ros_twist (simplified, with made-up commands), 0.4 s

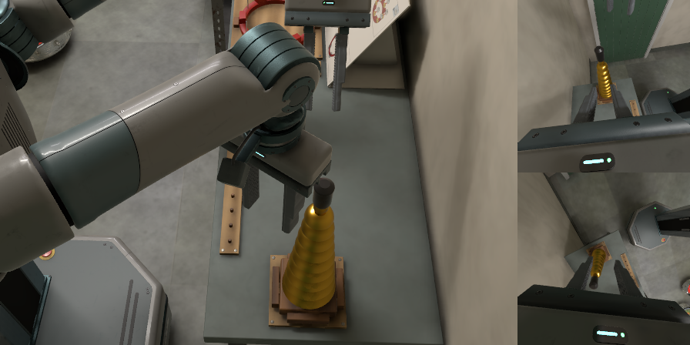R 582 -188 456, 0 0 -100, -83 56 0, 52. L 661 42 401, -1 -70 -71, -100 1 0, 33. Base. Camera 581 -588 1134, -2 56 -83, 100 3 0

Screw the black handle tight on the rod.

right_twist: {linear: {x: -0.019, y: -0.022, z: -0.001}, angular: {x: 0.00, y: 0.00, z: 0.00}}
right_gripper: {position: 0.052}
left_twist: {linear: {x: 0.001, y: -0.002, z: -0.001}, angular: {x: 0.00, y: 0.00, z: 0.00}}
left_gripper: {position: 0.033}
cmd_vel: {linear: {x: 0.000, y: 0.000}, angular: {z: 0.000}}
